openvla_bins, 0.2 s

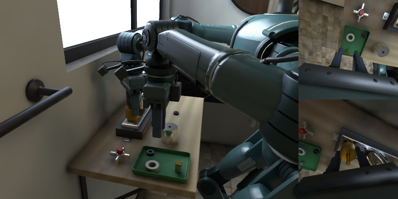R -54 30 720, 0 92 39, -37 -36 86, 41. L 23 67 523, -1 92 38, 25 -37 90, 30. Base. Camera 392, 1 -92 -38

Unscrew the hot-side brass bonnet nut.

128 128 128 128 128 128 75 128 128 128 128 128 128 70 128 128 128
